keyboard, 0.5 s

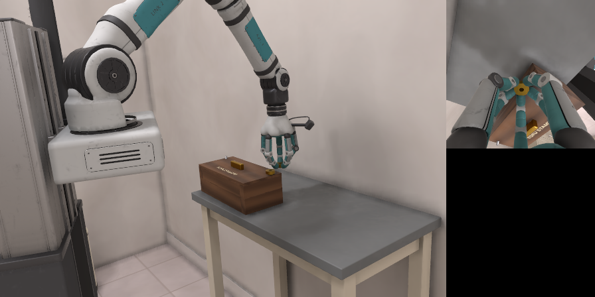R 147 344 1175, 1 100 -1, -99 1 -16, 21, tips 0 -18 146, 19 -6 146, 12 16 146, -10 15 146, -16 -5 147. Base. Camera 463, -2 24 97, 100 8 0

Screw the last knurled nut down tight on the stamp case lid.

> a81 r23 w82 q21 x15 little -1 1 0
